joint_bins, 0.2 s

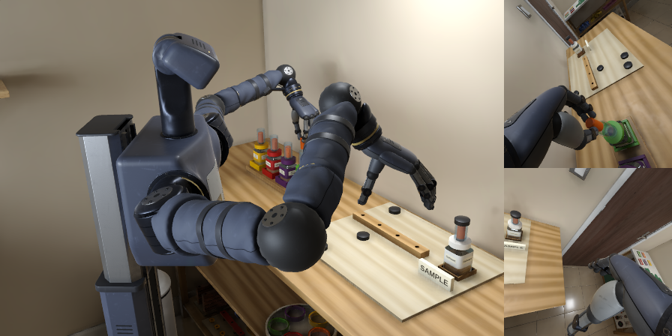R joints 110 45 -76 116 -100 97 -111, 486 -149 389, 0 0 -100, 100 0 0, 96, tips 15 -12 123, 21 106 124, 4 106 125, -13 107 122, -28 104 102. L joints 114 103 -99 67 117 -96 -80, 311 661 225, 0 0 -100, -66 75 0, 14, tips 15 -31 124, 24 -59 125, 6 -60 125, -10 -42 58, -22 -41 53. Torso joints 669. Base. Camera 323 -1098 857, -10 92 -39, 99 9 -5

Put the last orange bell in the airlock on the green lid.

128 128 128 128 128 128 128 255 128 128 128 128 128 128 128 128 128 128 128 128 128 128 128 128 129 127 129 128 129 128 1 128 128 128 128 128 128 128 128 128 128 128 128 128 128 128 128 128 128 128
